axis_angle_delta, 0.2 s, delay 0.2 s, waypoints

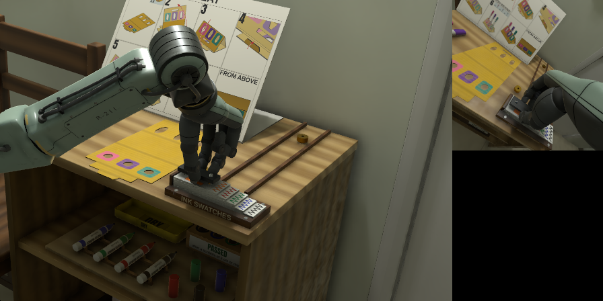R 519 -216 55, 0 1 -100, 96 27 0, 19, tips 20 37 148, 31 75 150, 8 75 150, -13 51 67. Camera -122 -898 537, 65 63 -43, 73 -68 9

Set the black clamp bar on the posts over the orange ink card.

position: 0.0 0.0 -0.3; rotation: -0.13 -0.20 0.97 0.5; gripper: 0.4; thumb: 0.1 1.4 -0.4; index: -0.1 -0.8 -0.2; middle: 0.0 -0.8 -0.3; ring: 0.0 -0.1 0.0
